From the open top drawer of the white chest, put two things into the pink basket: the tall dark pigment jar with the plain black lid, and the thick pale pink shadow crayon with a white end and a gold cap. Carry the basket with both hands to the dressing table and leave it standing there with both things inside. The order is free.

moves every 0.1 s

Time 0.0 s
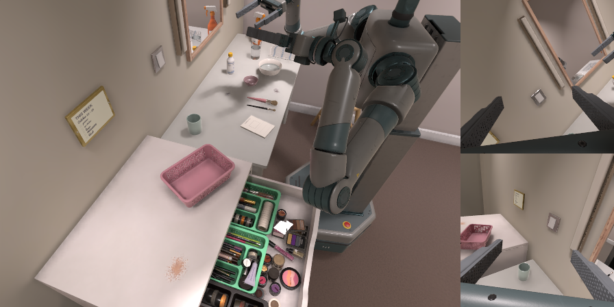C548 R516622554420528446444500583128e595677623 L524588448430511570568539562128e565648351

R501499500 L501499500
L500501497500499500500
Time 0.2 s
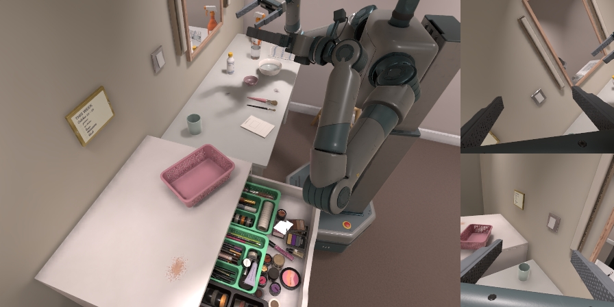C548 R516622554420528446444500583128e595677623 L524588448430511570568539562128e565648351

L497505493501498499494
L491511484501495498500
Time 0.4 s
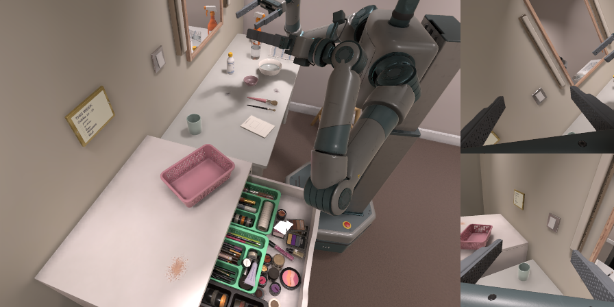C548 R516622554420528446444500583128e594677623 L523590447429511569567538563122e566649350

L484519474502492497494
L477526463503488496500
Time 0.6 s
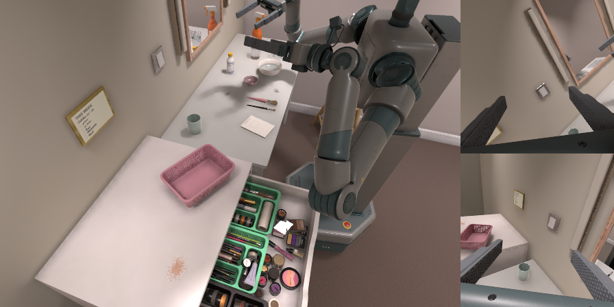C548 R516622554420528446444500583128e594677623 L520593442425512566565536567116e570652349

L473533456504486495494
L470536451505484494500
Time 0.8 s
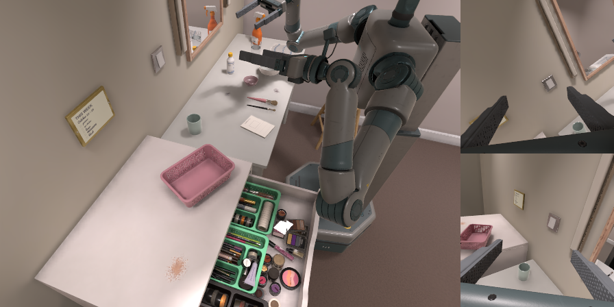C548 R516621554420528446444500583128e594677623 L515599434421512559560532573110e576658347

L469538449505484493494
L470539448505483493500
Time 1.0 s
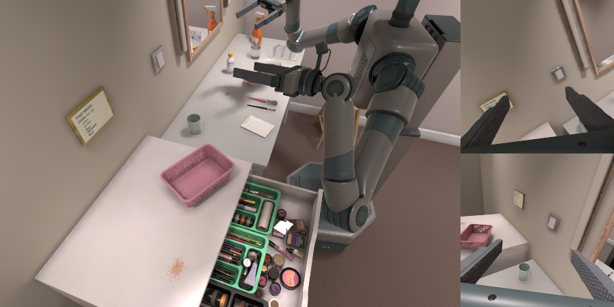C548 R516621554420528446444500583128e594677623 L511604427417513554555529578104e582666346

L473540447505482493494
L476542446505481493500
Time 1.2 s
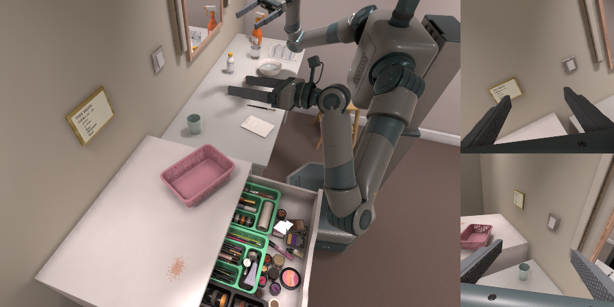C548 R516622554420528446444500583128e594677623 L504613415411516543546523586098e587672347

L480543446505480493495
L483544446505480492500
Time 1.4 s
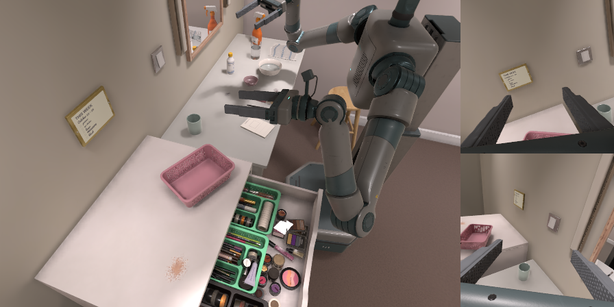C548 R516622554420528446444500583128e594677623 L502619408408518536539519590093e592679349

L487545446506479492494
L491546447506479492500
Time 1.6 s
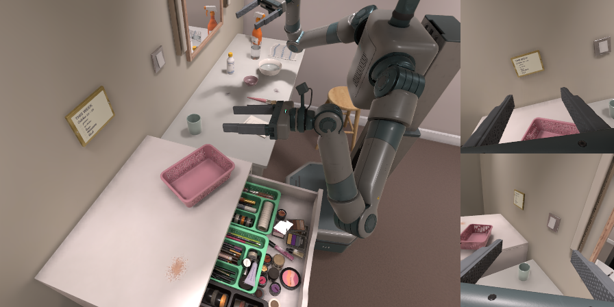C548 R516622554420528446444500583128e594677623 L499629396405522523526513596087e597684351

L495546449506479492495
L499545450506479491500
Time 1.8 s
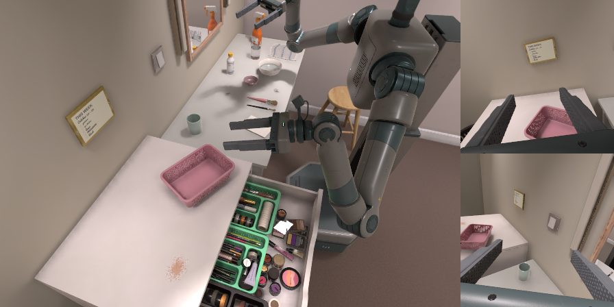C548 R516622554420528446444500583128e594677623 L498635389404525515518509598082e601690354

L502543452506478491496
L505543454506478491500
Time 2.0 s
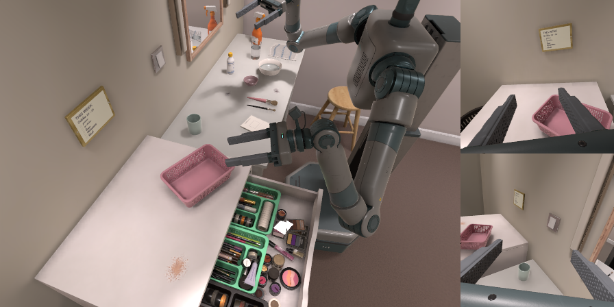C548 R516622554420528446444500583128e594677623 L498645378405531501502504600078e605694356

L508542456506479492496
L512542457506479492500
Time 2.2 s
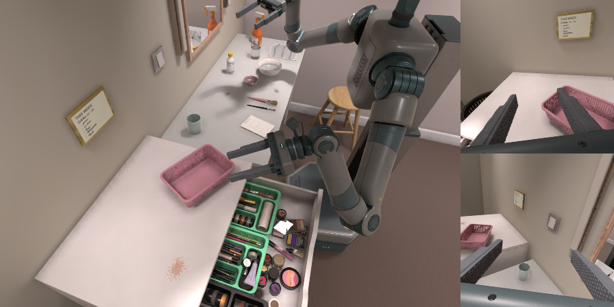C548 R516622554420528446444500583128e594677623 L500653371407536490490500599074e607697359

L515541459506479492496
L517541460506479491500
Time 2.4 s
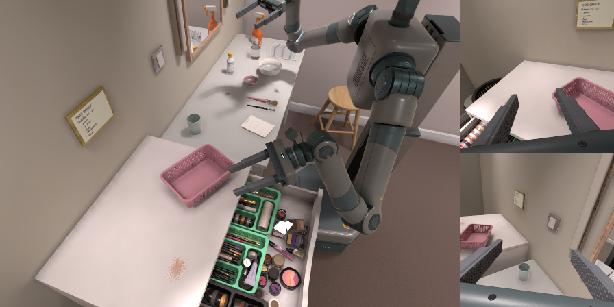C548 R516622554420528446444500583128e594677623 L502660363411540480477497597070e610700362

L519540462506479491496
L521539463506479492500
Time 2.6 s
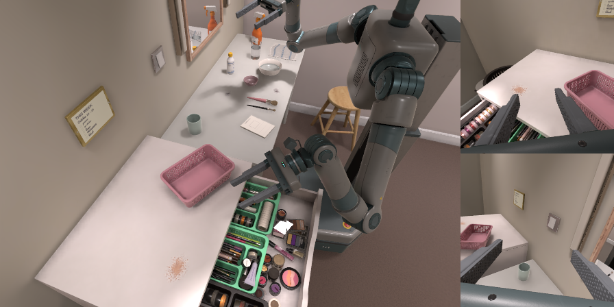C548 R516622554420528446444500583128e594677623 L506668357416546471465495593066e612703364

L523539464506479492497e511510510
L525539465506479492500e525490482
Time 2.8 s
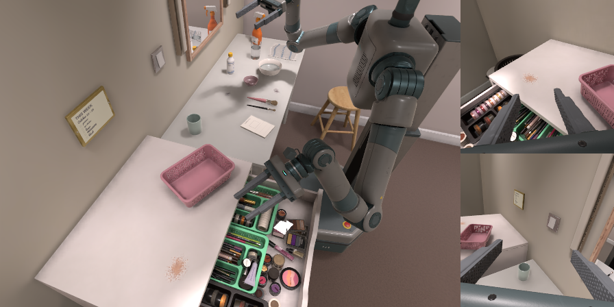C548 R516622554420528446444500583128e594677623 L510675350423551463453493588063e615705366

L526538466505479491496e538463450
L527538465505479491500e540446436
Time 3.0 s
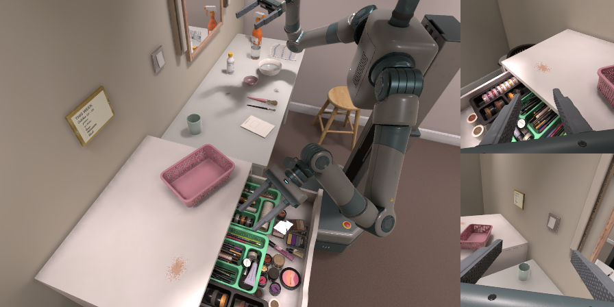C548 R515622554420528446444500583128e594677623 L513680346429555457444493583059e621701360

L527539466506480492497e531447446
L527539467506480492500e520460463
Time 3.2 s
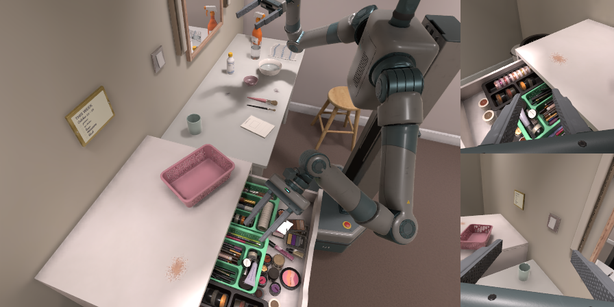C548 R516621554420528446444500583128e594677623 L519689338439561449432493573056e628691349

L527539467506480492496e512473478
L528539467506479491500e507485488
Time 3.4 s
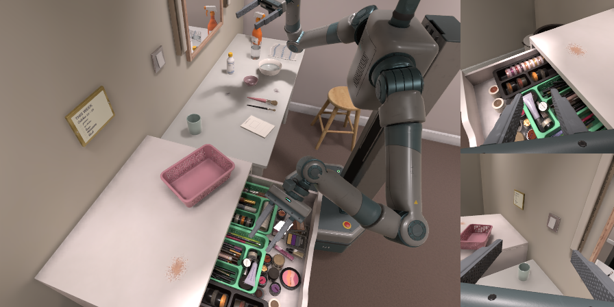C548 R516622554420528446444500583128e594677623 L524696332449566445423494564052e631686345

L529540467507479491495e505485489
L529539468507480492500e504478485
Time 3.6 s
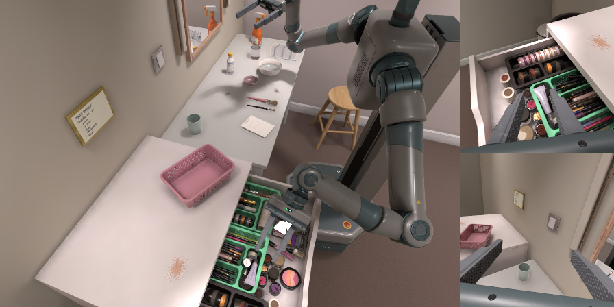C548 R515622554420528446444500583128e594677623 L529703327460571442415496553047e632684343

L527537469506481493500e504471481
L523531474504485494500e502474483
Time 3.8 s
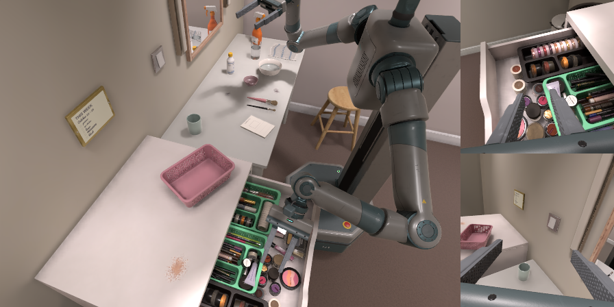C548 R516621554420528446444500583128e594677623 L533710321470574440410498543047e634679340

L518522482503489495500e499481488
L511512490502494497500e498489493
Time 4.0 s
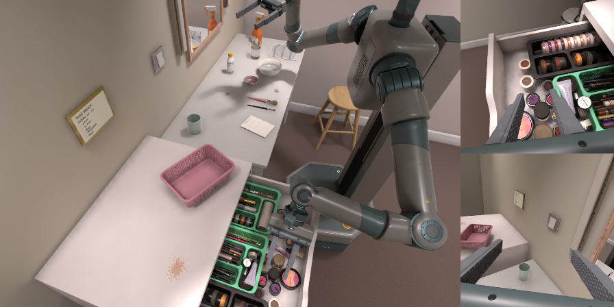C548 R516622554420528446444500583128e594677623 L536714318475576440407500537047e634675337

Le498494497
hold
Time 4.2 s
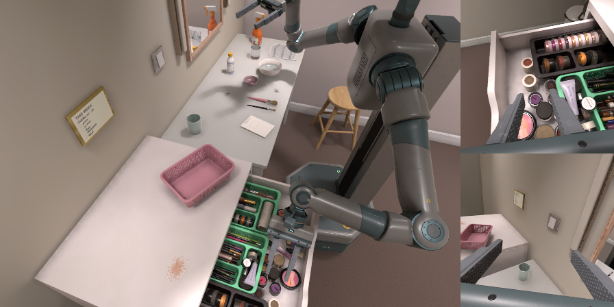C548 R515622554420528446444500583128e594677623 L537715317477577440407500536047e634674337

hold
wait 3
L502498501
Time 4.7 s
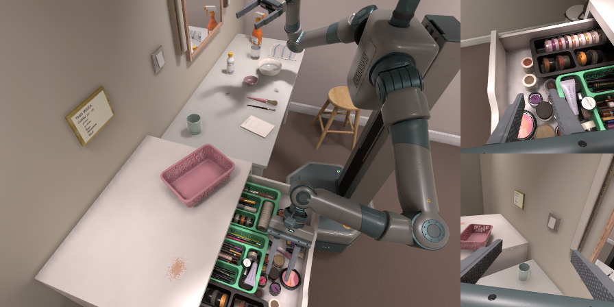C548 R516622554420528446444500583128e594677623 L537715317477577440407500536047e634674337

hold
hold
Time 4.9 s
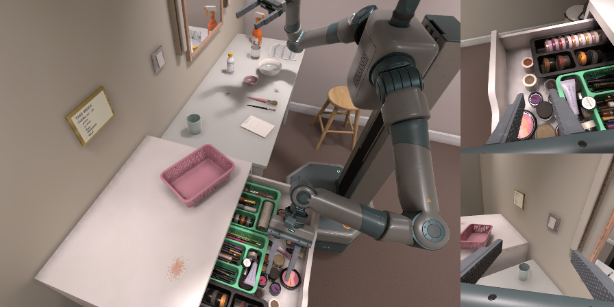C548 R516622554420528446444500583128e594677623 L537715318477577440407500536047e634674337

L501498500
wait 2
L501499501
L500502503e496497498
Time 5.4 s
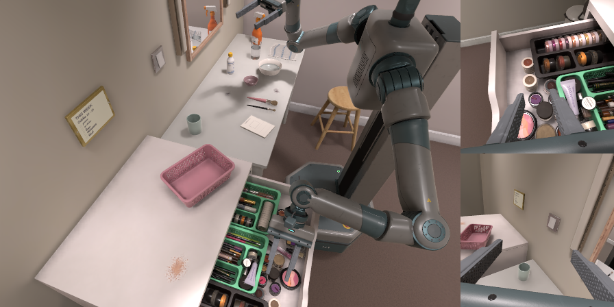C548 R516622554420528446444500583128e594677623 L537715317477577440407500536047e634674337

L498506505500499500500e494493496
L497512506e492488494
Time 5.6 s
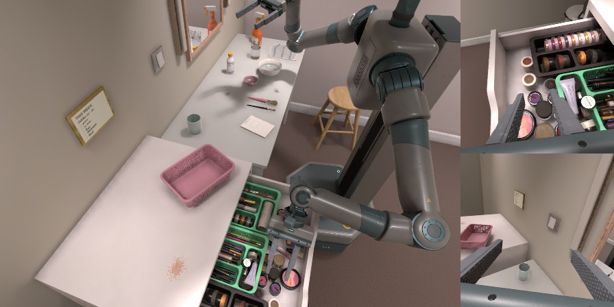C548 R516622554420528446444500583128e594677623 L537716318477577440407500536047e634673336

L496517507e491486493
L498522505e492486493
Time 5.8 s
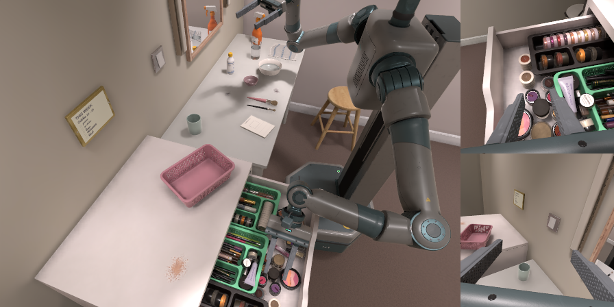C548 R515622554420528446444500583128e594677623 L536719319477577440407500536047e632670335

L500523503e495492496
L501519501
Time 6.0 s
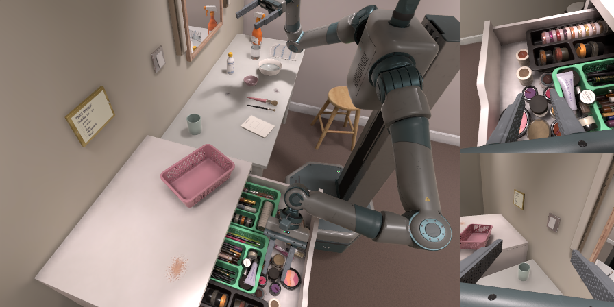C548 R515622554420528446444500583128e594677623 L535722320477576440406500535047e631668334

L501514501
hold
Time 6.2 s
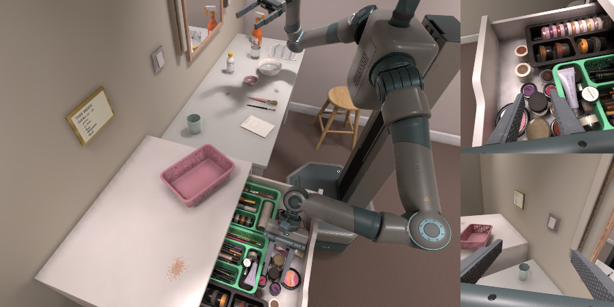C548 R516621554420528446444500583128e594677623 L535726320477577440406500535047e631669334

hold
hold
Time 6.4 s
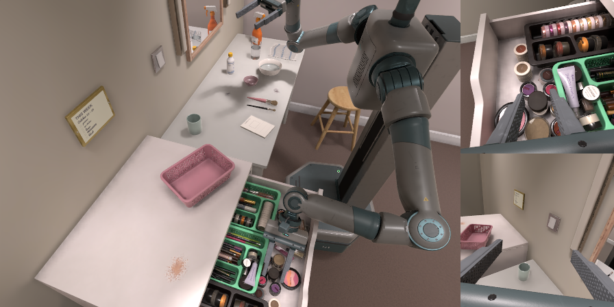C548 R516622554420528446444500583128e594677623 L535727320477577440407500535047e631669334

L501499501500500500482
hold
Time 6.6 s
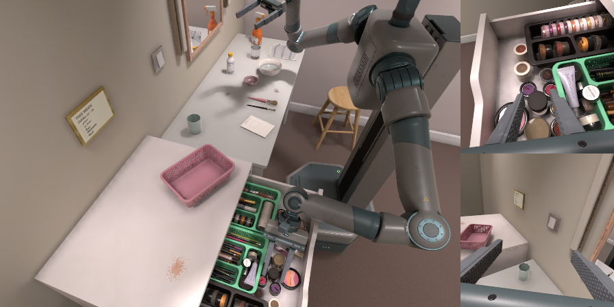C548 R516622554420528446444500583128e594677623 L535727320477577440407500536045e631669334

hold
hold
hold
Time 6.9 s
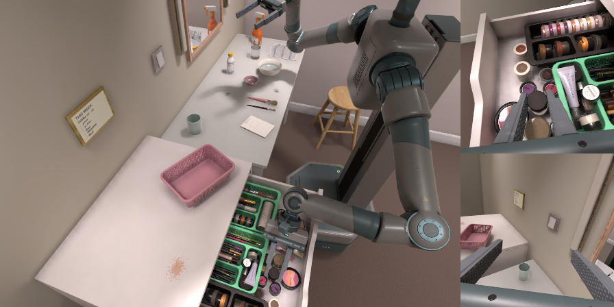C548 R516622554420528446444500583128e594677623 L535727320477577440406500535034e631669334

hold
L501493500
L501486500
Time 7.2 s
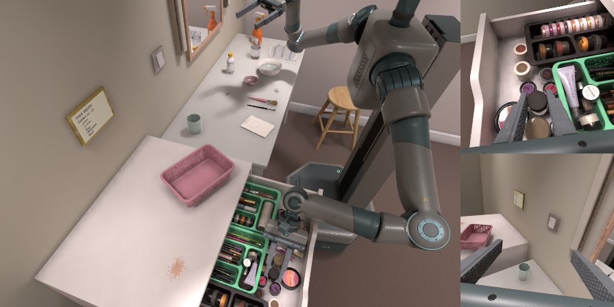C548 R516622554420528446444500583128e594677623 L535727320477577440406500535034e631669334

L501473500e497482491
L501461501e493467485
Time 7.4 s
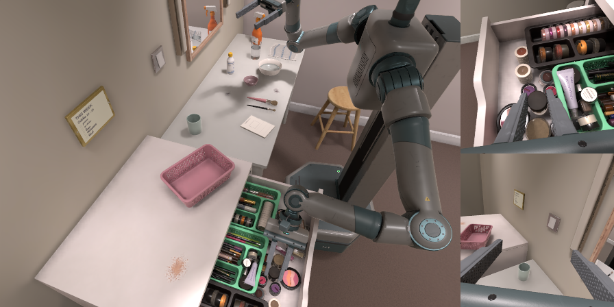C548 R515622554420528446444500583128e594677623 L535724320477577440407500536034e631667333

L499451502e491462484
L497446505500501500500e489468488
